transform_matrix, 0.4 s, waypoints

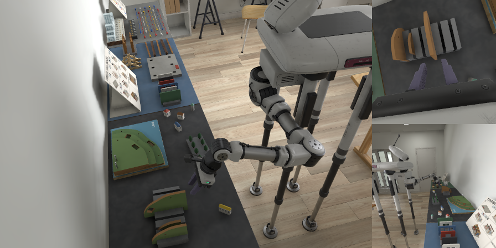R 623 380 154, 51 3 -86, 6 -100 1, 34. Base. Camera 637 1021 1084, -2 -74 -68, -99 10 -8
matrix: 0.860 0.063 0.506 0.623 0.057 -0.998 0.027 0.380 0.507 0.006 -0.862 0.154; gripper: 0.034
base: 0.000 0.000 0.000

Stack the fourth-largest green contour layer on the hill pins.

matrix: 0.858 0.054 0.511 0.659 0.046 -0.999 0.029 0.384 0.512 -0.001 -0.859 0.096
